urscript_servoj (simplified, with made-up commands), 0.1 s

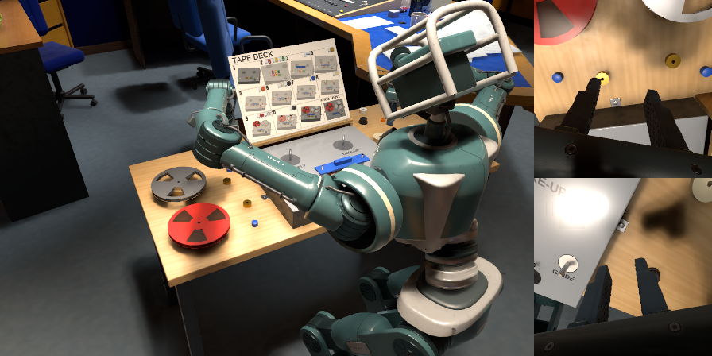R joints 105 79 -86 121 -77 105 18, 347 -345 175, 0 0 -100, 43 -90 0, 26. L joints 116 32 -115 77 -66 86 92, 541 201 170, 0 1 -100, 79 -61 -1, 46. Torso joints 267. Base. Camera -332 768 838, 62 -52 -59, -65 -76 -2
right: servoj([1.8332, 1.3843, -1.4995, 2.1131, -1.3517, 1.8274, 0.3133])
right: rq_move(195)
left: servoj([2.0246, 0.5526, -2.0052, 1.3430, -1.1571, 1.4962, 1.6058])
left: rq_move(149)
set_torso([0.267])
set_base([0.000, 0.000, 0.0000])

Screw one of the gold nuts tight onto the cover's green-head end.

right: servoj([1.8236, 1.4548, -1.4870, 2.0413, -1.3869, 1.8599, 0.3074])
left: servoj([1.9157, 0.4448, -2.0072, 1.1805, -1.1777, 1.4395, 1.5668])
set_base([0.000, 0.000, 0.0001])
